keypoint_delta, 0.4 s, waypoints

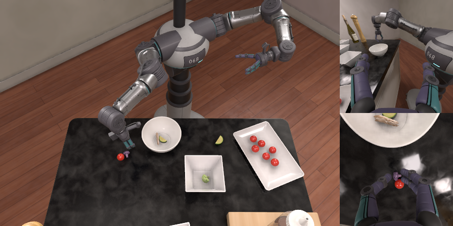R -151 883 472, 21 98 3, 39 -6 -92, 14, tips 0 -14 96, 8 12 97, -8 12 97. L 271 767 748, -96 14 -23, -21 16 96, 83, tips 0 50 96, 8 -49 97, -8 -49 97. Camera 1859, -1 83 56, 100 1 0

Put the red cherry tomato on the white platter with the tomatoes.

R481533505448510471478493434t500489500i500512500m500513500 L500500500
